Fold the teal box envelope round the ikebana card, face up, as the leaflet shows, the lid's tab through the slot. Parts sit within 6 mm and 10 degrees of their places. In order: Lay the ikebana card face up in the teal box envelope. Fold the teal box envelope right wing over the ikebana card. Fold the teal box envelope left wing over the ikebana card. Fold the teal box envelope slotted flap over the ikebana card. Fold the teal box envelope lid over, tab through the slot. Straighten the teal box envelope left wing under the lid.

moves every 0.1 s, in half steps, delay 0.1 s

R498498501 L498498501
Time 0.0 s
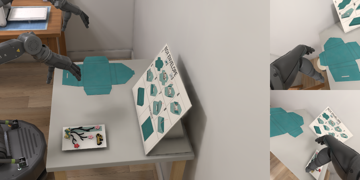C540 R434707509500600500592500539096t515488623i521606624m504606625r487607622l472604602e352660448 L434700601500600500408500461096t515512623i521394624m504394625r487393622l472396602e372666660

B500499495
B500497483
B500495465
R497498499 B500493449
B500491437
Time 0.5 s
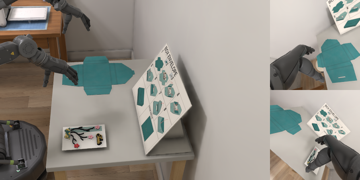C540 R430707497500600500595500531096t515488623i521606624m504606625r487607622l472604602e343660444 L437700589500600500405500469096t515512623i521394624m504394625r487393622l472396602e381666653

B500489431
B500489429
B499490432
B499492443
B500494456
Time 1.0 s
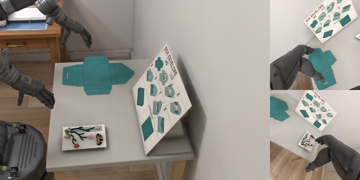C540 R411707467500600500600500508096t515488623i521606624m504606625r487607622l472604602e314660435 L440700554500600500400500492096t515512623i521394624m504394625r487393622l472396602e400666630

B500496473
hold
hold
hold
hold
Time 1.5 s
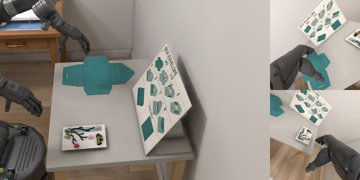C540 R407707462500600500600500503096t515488623i521606624m504606625r487607622l472604602e308660434 L440700548500600500400500497096t515512623i521394624m504394625r487393622l472396602e404666625

hold
L498498501
Ri499500500m500496500
Ri497500500m500476497r500484501l500495502
Ri496500500m501450480r500456492l502471507
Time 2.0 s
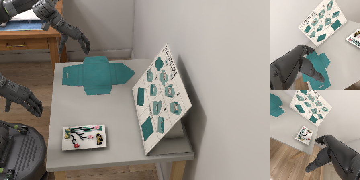C540 R407707462500600500600500503096t515488623i520606624m504598625r487603622l472603603e309660434 L440700547500600500400500497096t515512623i521394624m504394625r487393622l472396602e404666625

Ri495500500m502446456r502438465l506442491
Rm502466457r503453448l507442463
Rm501488474l505468455
Rr501497481l501493468
Rm500499495l500500490
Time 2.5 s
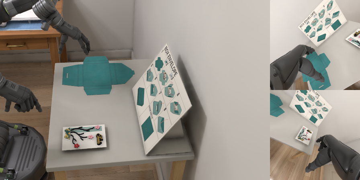C540 R407707462500600500600500503072t515488623i515605624m506544578r490539571l479538565e309660434 L440700547500600500400500497096t515512623i521394624m504394625r487393622l472396602e404666625

Rr500501495l500501495
Rr500501496
Rr500500498
Rr500500499
Lt500501499i500498499
Lt500508497i500491496m500495498r500498499
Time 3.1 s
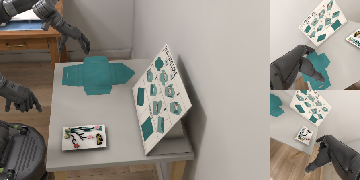C540 R407707462500600500600500503072t515488623i515605624m506544574r490540566l478539560e309660434 L440700547500600500400500497096t515512623i521394624m504394625r487393622l472396602e404666625

Lt499515492i500484491m500490494r500492495l499495497
Lt500520487i500479485m500482487r500483489l499489492
Lt500517487i500484488m500482486r500481487l498483485
Li500490490r500488491
Lt500504495i500495494m500493494r500493494
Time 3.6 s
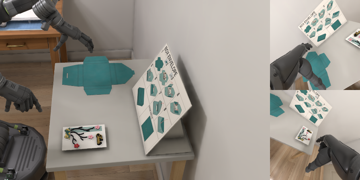C540 R407707462500600500600500503072t515488623i515605624m506544574r490540566l478539560e309660434 L440700547500600500400500497096t515535608i521373610m504373610r487373608l470380590e404666625

Lm500497498r500496496l500496495
Ll499496495
hold
hold
hold
hold
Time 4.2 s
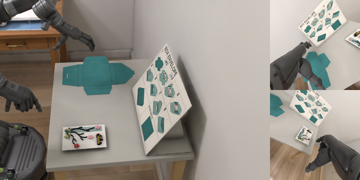C540 R407707462500600500600500503072t515488623i515605624m506544574r490540566l478539560e309660434 L440700547500600500400500497096t515536606i521371607m504370608r487369605l470376585e404666625

R501496502499500498500
R505496498498498496500
R512494493494496492500
R520492487493494488500
R528488483490492482500
R534486478488490477500e503524488
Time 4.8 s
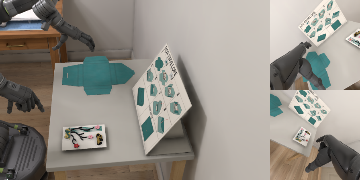C540 R411706459507600496600493507072t515488623i515605624m506543574r490540566l478539560e309662433 L440700547500600500400500497096t515536606i521371607m504370608r487369605l470376585e404666625

R542484475483488472500e504528485
R547480473480486469500e509530485
R551476471477484467500e511530486
R557472471473482464500e512536484
R560468472470480461500e516538482
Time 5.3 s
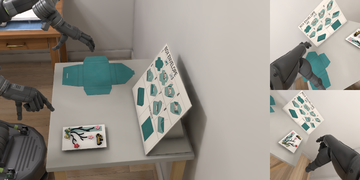C540 R424701452533593483593471521072t515488623i515605624m506543574r490540566l478539560e311669430 L440700547500600500400500497096t515536606i521370607m504370608r487369605l470376585e404666625

R560464474464478459500e519540483
R562458477458476455500e521542482
R563456483453476453500e525544482
R561454491450474452500e528544483
R560452502446472452500e535544485
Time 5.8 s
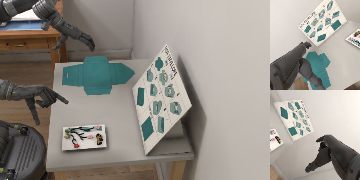C540 R440691446567566465572454551072t515488623i515605624m506543574r490540566l478539560e317679426 L440700547500600500400500497096t515536606i521370607m504370608r487369605l470376585e404666625

R558450514441468450500e537546486
R552452530436468449500
R546458541432466449500
R541462558427466449500
R534470572425464448500
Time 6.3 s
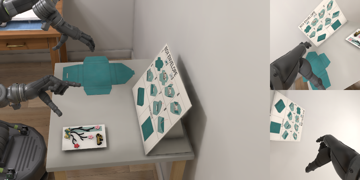C540 R454680452593513466536469588072t515488623i515605624m506543574r490540566l478539560e327689423 L440700547500600500400500497096t515536606i521370607m504370608r487369605l470376585e404666625

R529478590420462448500
R521490602418458447500
R513506614414456448500
R505522622412454449500e569524503
R498540625410454450500e567518508
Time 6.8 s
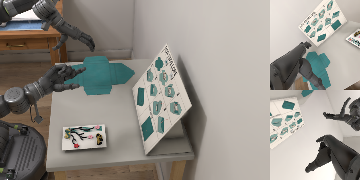C540 R459677478592462509501526596072t515488623i515605624m506543574r490540566l478539560e342697423 L440700547500600500400500497096t515536606i521370607m504370608r487369605l470376585e404666625

R491554624408452451500e569514513
R486574618407450453500e570508515
R485588605406448456500e566504517
R481600591405446458500e568498520
R481606572407448462500e568494525
